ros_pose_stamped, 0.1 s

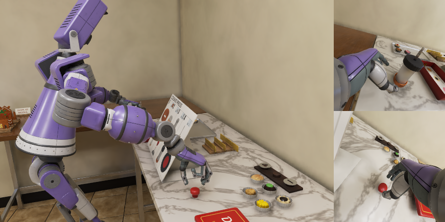R 272 -607 64, 0 0 -100, 86 -50 0, 44, tips 15 18 125, 23 77 125, 6 76 125, -10 40 66. L 508 282 65, -8 -76 -65, -99 11 -1, 48, tips 15 -4 124, 15 -90 126, 6 -44 74, -10 -40 66. Base. Camera -265 -1290 559, 52 81 -26, 84 -55 -4
right_pose: {position: {x: 0.2719, y: -0.6075, z: 0.0642}, orientation: {x: 0.867, y: 0.498, z: -0.002, w: 0.001}}
right_gripper: {position: 0.0440}
right_thumb: {thumb_x: 0.0152, thumb_y: 0.0176, thumb_z: 0.1246}
right_index: {index_x: 0.0235, index_y: 0.0767, index_z: 0.1251}
right_middle: {middle_x: 0.0062, middle_y: 0.0765, middle_z: 0.1255}
right_ring: {ring_x: -0.0100, ring_y: 0.0403, ring_z: 0.0659}
left_pose: {position: {x: 0.5076, y: 0.2818, z: 0.0653}, orientation: {x: 0.605, y: -0.676, z: 0.283, w: 0.311}}
left_gripper: {position: 0.0484}
left_thumb: {thumb_x: 0.0149, thumb_y: -0.0035, thumb_z: 0.1243}
left_index: {index_x: 0.0145, index_y: -0.0901, index_z: 0.1256}
left_middle: {middle_x: 0.0063, middle_y: -0.0437, middle_z: 0.0743}
left_ring: {ring_x: -0.0099, ring_y: -0.0403, ring_z: 0.0656}
base: {forward: 0.0000, left: 0.0000, turn_left: 0.000}

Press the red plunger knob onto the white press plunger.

right_pose: {position: {x: 0.2724, y: -0.6073, z: 0.0597}, orientation: {x: 0.867, y: 0.498, z: -0.002, w: 0.001}}
right_thumb: {thumb_x: 0.0154, thumb_y: 0.0173, thumb_z: 0.1247}
right_ring: {ring_x: -0.0092, ring_y: 0.0403, ring_z: 0.0659}
left_pose: {position: {x: 0.5077, y: 0.2819, z: 0.0654}, orientation: {x: 0.605, y: -0.676, z: 0.283, w: 0.311}}
left_gripper: {position: 0.0481}
left_thumb: {thumb_x: 0.0148, thumb_y: -0.0029, thumb_z: 0.1250}
left_index: {index_x: 0.0145, index_y: -0.0899, index_z: 0.1256}
left_ring: {ring_x: -0.0098, ring_y: -0.0403, ring_z: 0.0657}
base: {forward: 0.0003, left: 0.0000, turn_left: 0.000}
